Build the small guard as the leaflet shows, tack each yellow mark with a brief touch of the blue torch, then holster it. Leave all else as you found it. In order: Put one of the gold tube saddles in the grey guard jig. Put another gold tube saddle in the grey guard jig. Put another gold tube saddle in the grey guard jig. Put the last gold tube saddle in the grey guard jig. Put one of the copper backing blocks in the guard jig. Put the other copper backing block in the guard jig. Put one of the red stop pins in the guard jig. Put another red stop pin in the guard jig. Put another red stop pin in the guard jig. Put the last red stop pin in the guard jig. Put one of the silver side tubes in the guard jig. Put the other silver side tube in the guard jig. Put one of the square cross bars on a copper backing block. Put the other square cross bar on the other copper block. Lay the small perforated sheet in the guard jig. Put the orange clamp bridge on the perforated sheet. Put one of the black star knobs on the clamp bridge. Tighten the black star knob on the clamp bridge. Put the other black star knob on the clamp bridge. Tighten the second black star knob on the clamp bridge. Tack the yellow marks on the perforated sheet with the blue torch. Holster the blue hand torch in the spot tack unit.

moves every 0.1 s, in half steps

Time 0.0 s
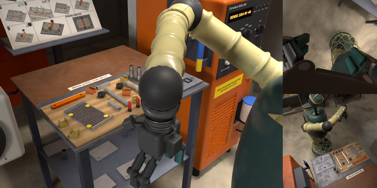C531 R509624362501600500566500575112e536561479

hold
R500496500
R500484500e500484500
R500470500e500468500
R501458498e500460500
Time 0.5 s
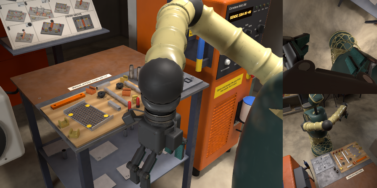C531 R509619362500600500566500575112e536557479

R500450500e501458498
R500454500e500458500
R500458500e500458500
R500458500e500458500
R500458500e500458500
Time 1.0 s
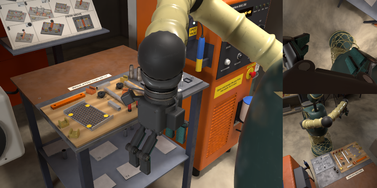C531 R509606362500600500566500575112e537545479

R500460500e500458500
R500458500e500458500
R501456498e500458500
R501460498e500460500
R500472500e497464501
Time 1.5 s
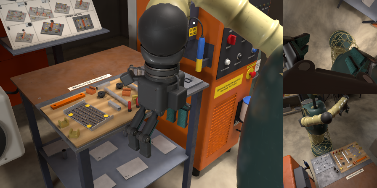C531 R509595362500600500566500575112e537534479

R500486500e497476501
R500496500
hold
hold
hold
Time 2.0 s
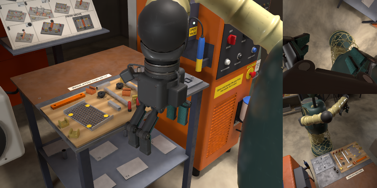C531 R509594362501600500566500575112e536531479

hold
B500500506
B500500521
B500500538
B500500548
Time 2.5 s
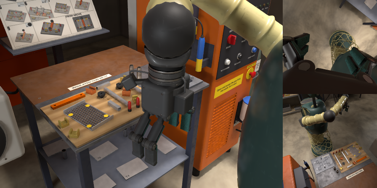C531 R511594353501600500560500580112e530531474

R499500497 B500500548
B500500539
B500500523
hold
hold
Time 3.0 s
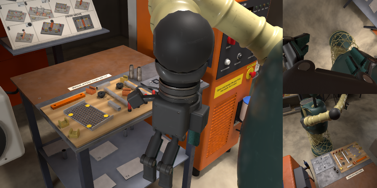C531 R515594343500600500552499586112e520530463

hold
R500500500
hold
hold
hold
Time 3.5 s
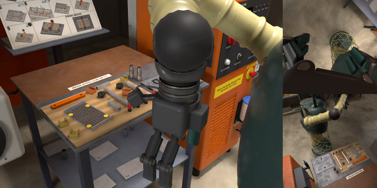C531 R515594343500600500552500585112e520531463

R497502498
R488508497499504504500
R474516495497508508500e506492499
R461522493495508511500e507488500
R450528493494510516500e508486498
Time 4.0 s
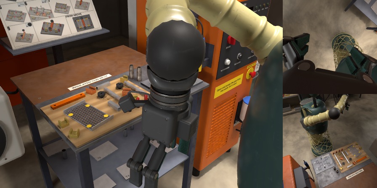C531 R508598342494600498556505582112e521529463

R437534494492514519500e510482499
R423536497491516525500e511480498
R411536501488514528500e514476497
R403538505487512530500e517474497
R396536512488512533500e519472496
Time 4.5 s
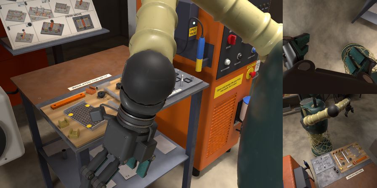C531 R484609342470595491563527573112e524524461

R389532519487510534500e521470494
R387526526486506536500e522466496
R387520536486502536500e525466495
R392514543487498534500e527464496
R398510552491492532500e528464494
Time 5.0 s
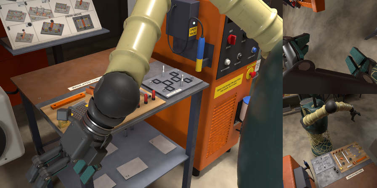C531 R453615351442579481552554566112e530516460

R405506559493488529500e531462494
R418504565493486524500e531464494
R432502573497482519500e532464495
R446502582500480514500e532464495
R458504588503480509500e532466495
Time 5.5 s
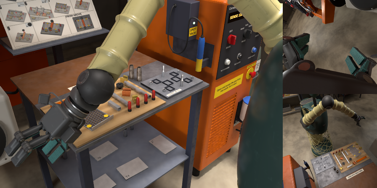C531 R433617370432567468530564571112e538506458

R472506592507480504500e531468494
R483508597508480498500e532470492
R493508601512482493500e531470489
R502508602512486489500e531470487
R509504602513488487500e529470486
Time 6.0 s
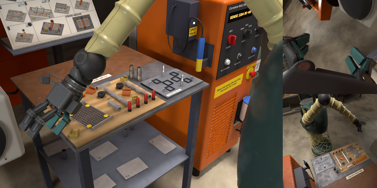C531 R431619398442573464519556581112e546499457

R516504602514490486500e527474484
R519502597514494486500e526476483
R522502589514496486500e521480483
R520500578513496484500e518482483
R519498565512498486500e516486484
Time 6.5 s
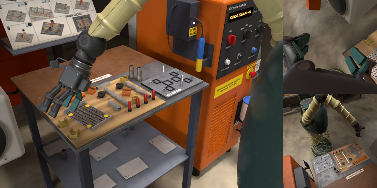C531 R436620423454583470521543588112e552493456

R518498553509500489500
R513498538507500493500
R507498522
R503500507502500497500
hold
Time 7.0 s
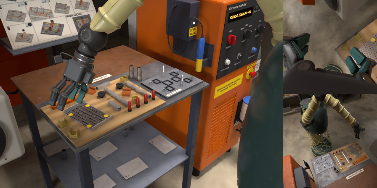C531 R439619430458587473522538590112e555491454

hold
hold
hold
hold
hold
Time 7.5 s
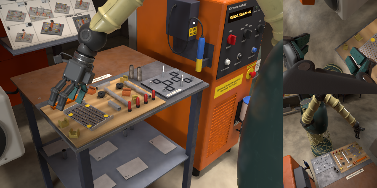C531 R439619430459587473523538590112e554491454

hold
hold
R496494507502488497460
R491492518508476491460
R482500534513462487460
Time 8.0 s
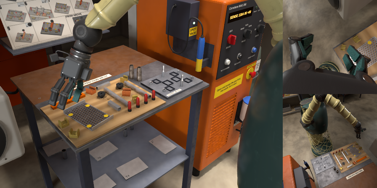C531 R438618433466590472512533593086e553492454

R477512542518450483460
R474522550521448483473
R473530552523448484500
R473536552523448487500
R471542550524450489500
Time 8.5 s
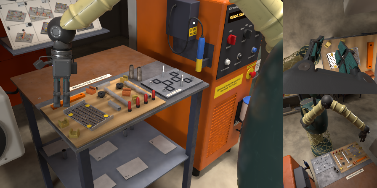C531 R430625447492598481468516593046e539505458

R473550547523452494500
R477560542522452496500e455554511
R480568537521458497500e461554519
R484572531520466499500e465548510
R491564518513478502500
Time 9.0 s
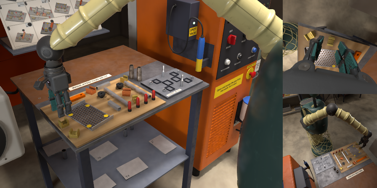C531 R425643457501600498434502575046e527520461

R495548504506488502500e484526506
R500526500e492516509
Re498504503
hold
hold
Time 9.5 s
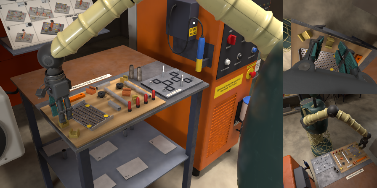C531 R424648458500600500432500573046e525524463

R499510497
R501520498
R501524498
R501522498500500500489
R500516500
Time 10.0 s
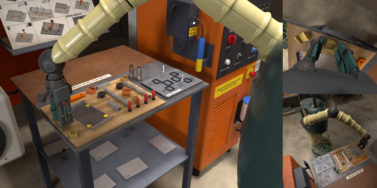C531 R425653457500600500432500573036e523526463

R500510500
R500504500
hold
R500500500500500500465
hold
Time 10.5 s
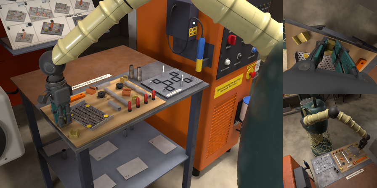C531 R424654457500600500432500573023e523527463

hold
hold
hold
hold
R507478504500502500500
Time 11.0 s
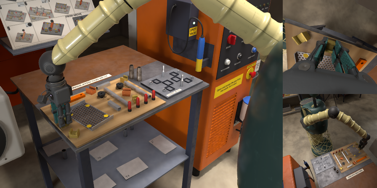C531 R425654457500600500432500573023e523527463

R516458513500506500500
R537448532500518500500
R558452550500528500500
R569456563500532500500
R574462566499532497500
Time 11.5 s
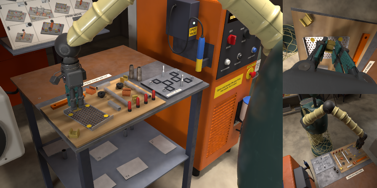C531 R438641470499600500450500587023e534513465

R575468567499530497500
R575472567499530497500
R576472570501530498500
R576474570501528498500
R579476569500528500500
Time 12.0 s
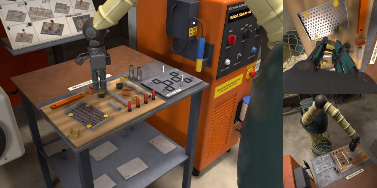C531 R459634489500600500476500597023e549500471

R578478571500528500500
R579480572501528498500
R579482569499528497500
R577482568499528497500
R579486572501528498500
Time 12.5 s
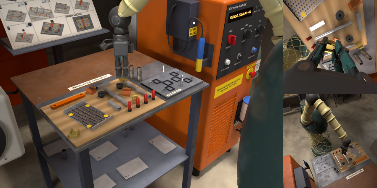C531 R481629509500600499503501600023e563491477

R578488574501528498500
R578488571501528498500
R578490571500528500500
R579494569500530500500
R579498572501530498500
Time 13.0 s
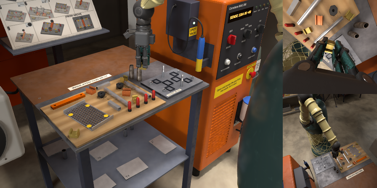C531 R503626529499600499531501595023e576486483

R578500571501528498500
R576502570501528498500
R576506570501530498500
R577514568501530498500
R577522568501530498500
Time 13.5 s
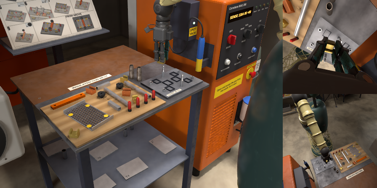C531 R525629548500600500556501583023e585485490

R573530568501530498500
R569540563501530498500
R558556553500528500500
R544564542500524500500
R527562525501514498500
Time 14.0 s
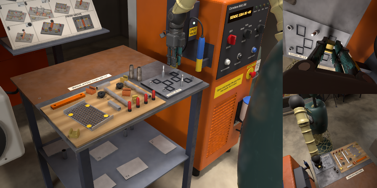C531 R541643563500600499576501565023e586491502

R511550509503506499500
R502526501
hold
hold
hold
